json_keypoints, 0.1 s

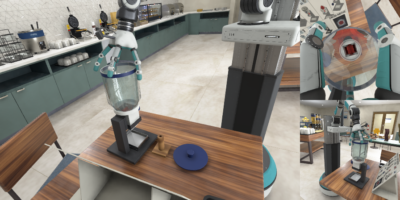R 782 -174 1130, 35 1 -94, -75 -60 -29, 158, tips 0 -90 147, 85 -28 146, 53 73 146, -52 72 147, -86 -28 147. Base. Camera 1093 398 1347, -54 -69 -48, -75 65 -10
{"arm": {"points": [739.2, -175.2, 1242.6, 848.1, -120.9, 1155.9, 714.9, -227.5, 1104.7], "thumb": [0.0, -90.5, 146.8], "index": [85.3, -28.1, 146.5], "middle": [52.8, 73.2, 146.2], "ring": [-52.2, 72.2, 146.9], "little": [-85.5, -27.5, 146.7]}, "base": [0.0, 0.0, 0.000]}

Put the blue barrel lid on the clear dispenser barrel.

{"arm": {"points": [739.7, -174.5, 1266.6, 848.5, -120.2, 1179.8, 715.3, -226.8, 1128.7], "thumb": [0.0, -90.2, 146.0], "index": [85.4, -28.2, 146.4], "middle": [53.2, 73.6, 146.2], "ring": [-52.3, 72.0, 147.2], "little": [-85.4, -27.2, 146.9]}, "base": [0.0, 0.1, 0.000]}
